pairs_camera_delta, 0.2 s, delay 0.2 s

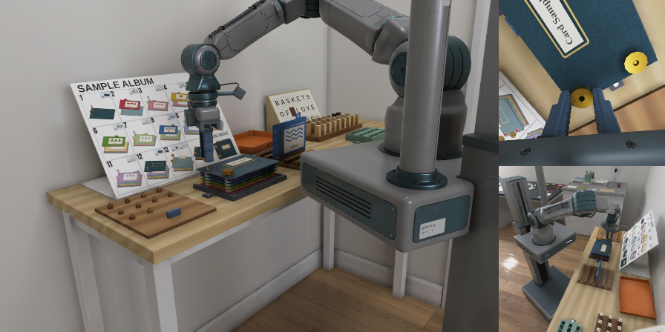R -102 -27 970, 4 95 31, 33 28 -90, 25. Base. Camera 338, -4 -96 -29

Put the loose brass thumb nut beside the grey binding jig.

position x=+23 y=-14 z=-4 rotation rx=+1.4 ry=+43.8 rz=+14.0 grip=-25 | base forward=+0 left=+0 turn_left=+0.0
